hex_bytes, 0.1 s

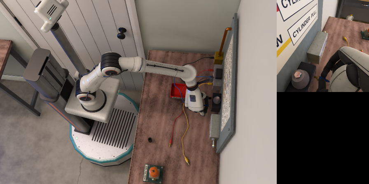R 213 1662 596, 46 88 13, -19 24 -95, 0, tips 25 51 155, 26 78 157, 9 64 88, -15 61 79, -32 60 72. Base. Camera 1739, -11 92 39, 99 11 0

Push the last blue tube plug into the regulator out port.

800800800800800800FFF800800800800800800800800800800800800800800800800800800
